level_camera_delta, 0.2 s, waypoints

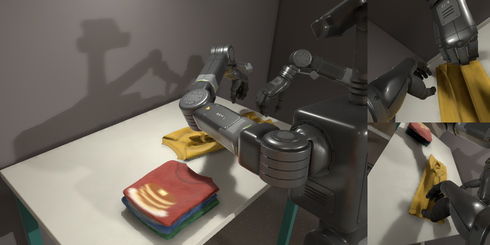R 348 552 1104, -1 100 0, -91 -1 -41, 34, tips 15 22 124, 21 71 125, 4 71 125, -13 72 122, -28 73 109. L 229 530 1176, 1 100 0, -69 1 -72, 34, tips 15 -22 125, 21 -71 126, 4 -71 125, -12 -72 122, -28 -74 109. Base. Camera 629, 1 48 88, 100 -3 0

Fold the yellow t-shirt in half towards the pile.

R499510499500498501501t500499500i500500500m500501500r500500500l500500500 L531518514500512500500t500500500i500500500m500500500r499500500l500501501 B500500500
